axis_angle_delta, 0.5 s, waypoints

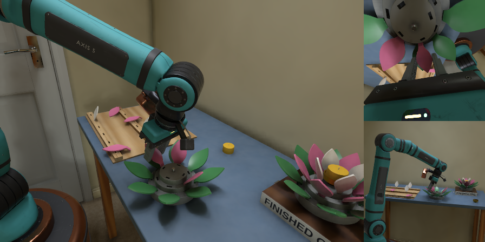R 454 -358 76, -8 40 -91, -98 -19 0, 38. Camera 204 -792 406, 56 71 -42, 79 -61 2

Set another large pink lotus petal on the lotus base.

position: 0.3 -1.4 1.3; rotation: -0.98 -0.22 -0.01 6.8; gripper: 3.6
